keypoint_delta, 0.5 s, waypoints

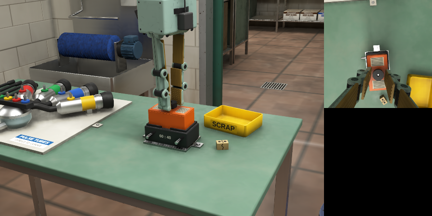R 9 307 898, 0 100 0, 66 0 75, 37. Camera 424, -1 35 94, 100 4 0

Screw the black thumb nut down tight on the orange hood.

R500500500512500492488500508
